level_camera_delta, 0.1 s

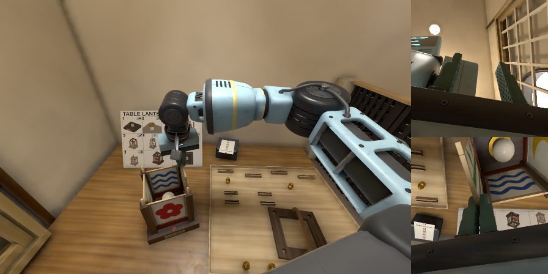R -82 362 373, -4 99 13, -95 0 -31, 4. L -284 405 -73, -19 -88 45, -96 7 -26, 52. Base. Camera 1455, 0 57 82, 100 0 0

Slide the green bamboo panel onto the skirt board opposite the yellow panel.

R500532500500500500496 L500500500 B500500500
